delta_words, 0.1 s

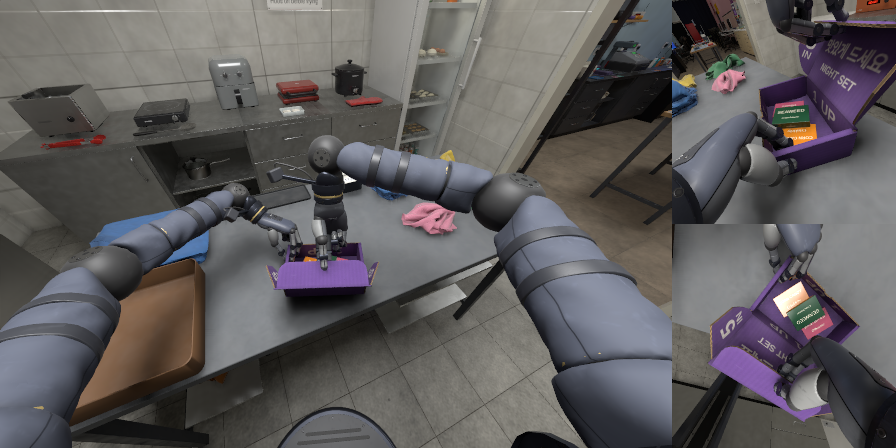R -25 394 282, 5 53 -85, -4 85 53, 0, tips 15 39 123, 22 51 125, 5 51 125, -10 43 56, -22 42 51. L -138 527 410, 16 90 -40, -98 13 -12, 3, tips 18 -37 124, 28 -55 126, 10 -55 125, -10 -43 56, -22 -42 51. Base. Camera 1417, 0 70 72, 100 0 0

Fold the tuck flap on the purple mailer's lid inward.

R right 1 down 3 away 1 tipaway 0t501530485i498485493m500487492r500500500l500500500 L left 1 down 8 tipaway 0 close 3t501466483i493517493m495516491r500500500l501501500 B500500500
